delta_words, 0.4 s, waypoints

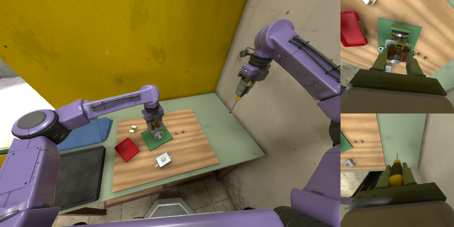R 327 313 422, 0 100 0, 93 0 37, 30. L -84 502 373, 0 100 0, 85 0 53, 50. Base. Camera 640, 0 74 67, 100 0 0

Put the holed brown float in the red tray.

R right 0 tipaway 0 close 30 L left 20 up 40 near 10 ccw 7 close 1 B500500500
